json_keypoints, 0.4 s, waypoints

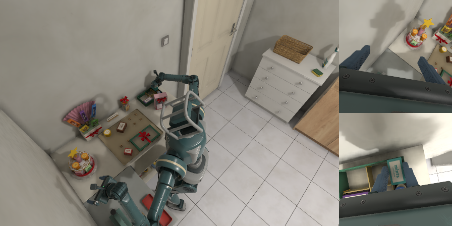R 509 -614 87, 46 -21 -86, -43 -90 -1, 33. L 354 481 435, 74 3 -67, 5 -100 0, 110. Base. Camera -77 654 1494, 19 -57 -80, -94 -34 2
{"right": {"points": [453.8, -588.3, 190.6, 520.1, -590.1, 87.1, 497.1, -637.9, 86.8]}, "left": {"points": [265.6, 476.9, 515.4, 357.6, 416.2, 434.8, 351.1, 546.0, 434.4]}, "base": [0.0, 0.0, 0.000]}

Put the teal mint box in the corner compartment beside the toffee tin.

{"right": {"points": [459.0, -577.7, 170.1, 521.3, -587.3, 64.8, 499.3, -633.4, 68.4]}, "left": {"points": [265.5, 477.0, 515.3, 357.4, 416.2, 434.8, 351.1, 546.1, 434.4]}, "base": [-0.1, -0.2, 0.000]}
